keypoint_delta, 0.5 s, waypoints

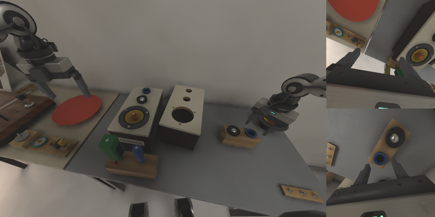R 403 387 274, 0 100 0, -59 0 81, 60. L -336 240 311, 0 100 0, 100 0 9, 110. Base. Head -5 45. Camera 1254, 0 71 71, 100 0 0

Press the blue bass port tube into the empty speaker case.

R500508499499500501500500501 L501500500499499500499499499 B500500500 E500500
